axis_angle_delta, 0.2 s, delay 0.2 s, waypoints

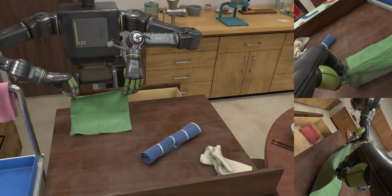R 420 -95 906, 20 42 -89, -28 89 36, 0, tips 13 42 124, 22 50 125, 3 50 126, -13 47 121, -27 49 109. L 423 127 906, 6 -19 -98, -100 2 -7, 0, tips 14 -38 125, 22 -50 125, 4 -48 126, -13 -47 122, -28 -49 109. Base. Camera 1383 11 1496, -82 17 -54, 20 98 1

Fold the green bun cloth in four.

right position: 2.5 0.0 -1.0; rotation: -0.73 0.53 -0.43 2.1; gripper: 0.0; thumb: 0.3 1.3 -0.4; index: -0.2 -0.8 -0.3; middle: 0.1 -0.4 -0.2; ring: 0.0 0.1 0.0; little: 0.0 0.1 0.0
left position: 2.5 0.0 -1.0; rotation: -0.41 -0.81 0.41 2.0; gripper: 0.1; thumb: 0.1 -1.4 -0.5; index: -0.2 0.8 -0.3; middle: 0.0 0.4 -0.2; ring: 0.0 0.0 0.0; little: 0.0 -0.1 0.0
base: 0.0 0.0 0.0
